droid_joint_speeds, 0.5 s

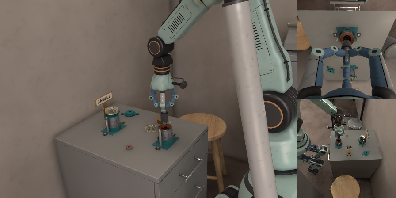R joints -5 1 119 -2 46 -65, 393 32 149, 0 0 -100, 32 95 0, 7, tips 0 -12 132, 11 7 133, -8 5 132. Torso joints 21. Base. Camera -290 747 624, 67 -63 -40, -70 -71 -6

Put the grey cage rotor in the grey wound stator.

[-0.01, 0.06, 0.05, -0.01, -0.11, 0.02, 1.00, 0.000, 0.000, 0.000, 0.000, 0.000, 0.000, 0.000, 0.002, 0.002, 0.000, 0.000, 0.000, 0.000]
